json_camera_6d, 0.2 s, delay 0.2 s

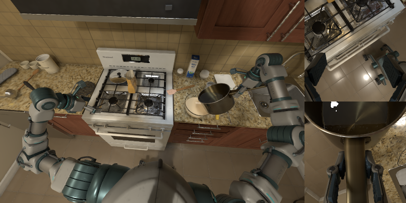R 499 -50 690, -2 57 82, 52 -70 50, 31. L -301 18 621, 38 12 92, 76 53 -38, 96. Base. Camera 872, 0 -57 -82
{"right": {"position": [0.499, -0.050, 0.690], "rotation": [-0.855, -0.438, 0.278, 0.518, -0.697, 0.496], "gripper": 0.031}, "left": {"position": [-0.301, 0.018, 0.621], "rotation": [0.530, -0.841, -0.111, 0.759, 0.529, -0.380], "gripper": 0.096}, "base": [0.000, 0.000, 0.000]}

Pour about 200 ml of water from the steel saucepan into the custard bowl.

{"right": {"position": [0.489, -0.058, 0.683], "rotation": [-0.855, -0.419, 0.305, 0.518, -0.702, 0.489], "gripper": 0.000}, "left": {"position": [-0.303, 0.018, 0.621], "rotation": [0.529, -0.841, -0.113, 0.759, 0.528, -0.380], "gripper": 0.096}, "base": [0.000, 0.000, 0.000]}
